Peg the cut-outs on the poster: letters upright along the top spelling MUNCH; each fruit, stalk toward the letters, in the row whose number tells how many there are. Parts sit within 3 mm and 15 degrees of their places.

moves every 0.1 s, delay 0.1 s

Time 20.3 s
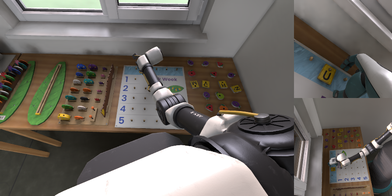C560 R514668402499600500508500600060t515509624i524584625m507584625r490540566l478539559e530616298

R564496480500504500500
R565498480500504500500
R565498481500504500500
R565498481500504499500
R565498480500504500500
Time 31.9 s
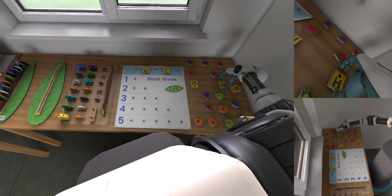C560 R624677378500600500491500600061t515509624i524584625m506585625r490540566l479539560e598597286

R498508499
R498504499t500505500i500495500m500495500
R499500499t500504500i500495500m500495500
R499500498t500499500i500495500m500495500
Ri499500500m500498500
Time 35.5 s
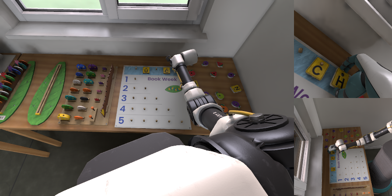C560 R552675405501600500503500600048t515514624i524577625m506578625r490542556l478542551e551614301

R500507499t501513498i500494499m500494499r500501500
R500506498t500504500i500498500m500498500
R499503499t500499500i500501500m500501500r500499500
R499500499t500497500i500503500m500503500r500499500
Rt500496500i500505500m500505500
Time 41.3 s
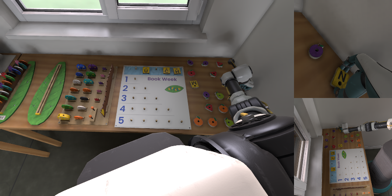C560 R643680370500600500596500527048t515515624i523579625m506579625r491540562l479539556e586605293

R493480499r499500497l500500498
R481476498500502500500i500491499m500492499r499500497l500500498
R466475497500503500500
R452476497500504500500r500501498l500501498
R440480497500505500500
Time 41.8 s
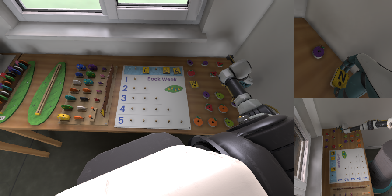C560 R631670369500600500597500524048t515515624i524578625m506578625r490540558l479540553e591605284

R433489496500505500500
R430496497500506500500r500501499l500501499
R429499497500506501500
R429499498500506501500
R430499497499506500500r500501499
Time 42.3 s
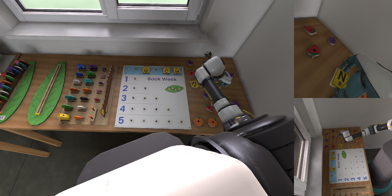C560 R601667367500600501599500515048t515515624i524578625m506578625r490541557l478541552e581614282

R430499497499506500500
R430499497500505500500
R431500497500505500500
R430501497500506501500
R435503497500506501500
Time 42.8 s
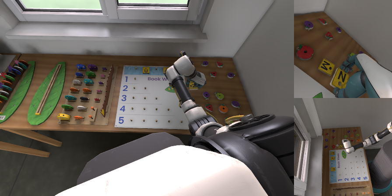C560 R564668366500600500600500504048t515515624i524578625m506578625r490542556l478542551e548624285

R441506497500505500500
R452508497500504500500
R464509498500503500500
R478507498
R490502498
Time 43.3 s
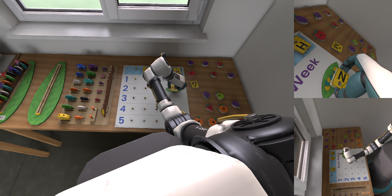C560 R542672365501600500600499497048t515515624i524578625m506578625r490542556l478542551e530622286

R497499498500500501500
hold
R500499499
R500500499
R500505500
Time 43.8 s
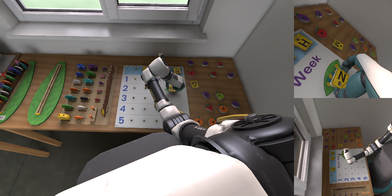C560 R542672365500600500600500497048t515515624i524578625m506578625r490542556l478542551e530622286

R500510500
R500513500
R500512500500500499500t500513499i499494500m500494499r500501500
R500508499t500504500i500498500m500498500r500501500
R499503499t500499500i500501500m500501500r500499500
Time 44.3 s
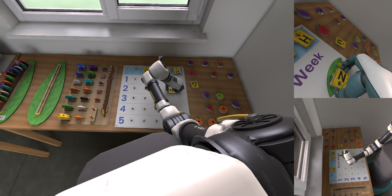C560 R542678365501600500600499497049t515514625i524578626m506578626r490543556l478542551e530622287

Rt500497500i500503500m500503500r500499500
Rt500495500i500505500m500505500
Rt500495500i500505500m500505500r500499504l500499501
Rt500495500i500503500m500505500l501498505
Rt500496500r500499507
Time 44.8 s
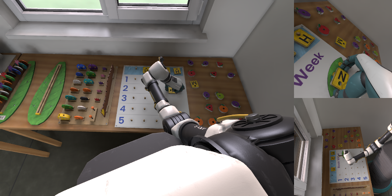C560 R542678366501600500600499497059t515510625i524584626m506584625r490541559l478540553e530622287

R499496499m500503500l500499503
R499488499r500500504l500500502
R499480499500497501500l500500502
R500477499500492501500t500501500m500499500r500500502
R500481498500484500500l500500502
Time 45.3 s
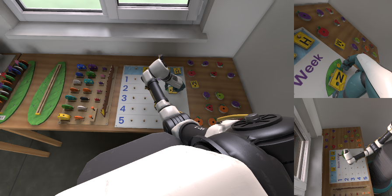C560 R542673366499600500600501502063t515508625i524584626m506586625r490540565l478539558e530623286

R500489498500477499500
R499495499500472500500m500499500
R499498499500469500500
R499499499501467500500
R499499499501466500500
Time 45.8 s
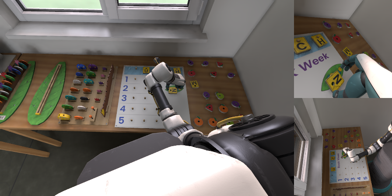C560 R542670365500600500588500548061t515508625i524584626m506585625r490540566l478539559e535627275

R499498499501465500500
R499498499500465500500
R500499499500465500500
R499499499500466500500
R499498499500466500500
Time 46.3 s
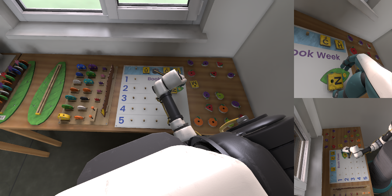C560 R541670366500600500546500589061t515508625i524584626m506585625r490540566l478539559e547629265

R499498499500466500500
R500498500500465500500
R500499500500466500500
R499499499500466500500
R499499499500466501500
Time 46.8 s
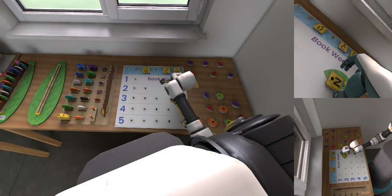C560 R541670366501600500489500599061t515508625i524584626m506585625r490540566l478539559e563627264

R499498499500465501500
R499498500500465501500
R499498500500466500500
R499499500500467500500
R499499499500467500500
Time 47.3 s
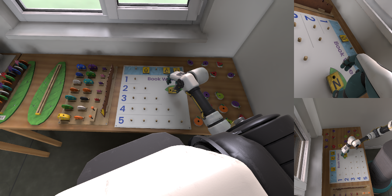C560 R541670365500600500436500576061t515508625i524584626m506585625r490540566l478539559e576620271

R499499499500467500500
R499498500500467501500
R499498500500467501500
R499498500500469500500
R499499500500472500500
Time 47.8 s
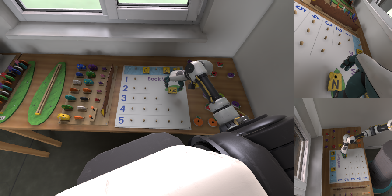C560 R541670365500600500405500530061t515508625i524584626m506585625r490540566l478539559e578615282

R499501499500477500500
R499504499500482500500
R499505499500488500500
hold
hold
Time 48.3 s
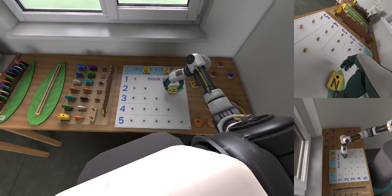C560 R541672365499600500400499503061t515508625i524584626m506585625r490540566l478539559e573615289

hold
R501504498500500499500
R502510498
R501514498
R500512499t500504500i500495500m500495500
R499509499
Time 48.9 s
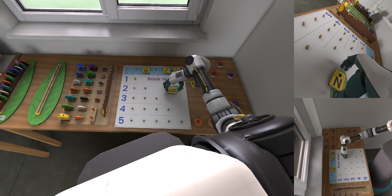C560 R541677365500600500400500503061t515509625i524584626m506585625r490540566l478539559e571615289

R499505499t500504500i500495500m500495500
Rt500504500i500495500m500495500
Rt500504500i500495500m500495500
Rt500499500i500495500m500495500
R501501499t500502500i500499500m500499500
